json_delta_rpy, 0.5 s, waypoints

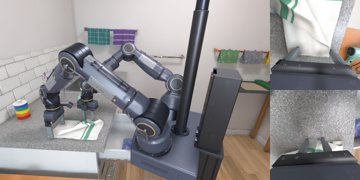R 498 71 923, 0 1 -100, -97 -24 0, 43. L 572 234 927, -2 2 -100, -40 92 3, 108. Base. Camera -81 663 1451, 39 -83 -39, -90 -43 3

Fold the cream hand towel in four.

{"right": {"position": {"x": -0.2, "y": 0.0, "z": -3.2}, "rotation": {"roll": -0.1, "pitch": 0.0, "yaw": 0.0}, "grip": 0.35}, "left": {"position": {"x": 0.0, "y": 0.2, "z": -1.2}, "rotation": {"roll": 0.3, "pitch": 0.2, "yaw": -0.1}}}
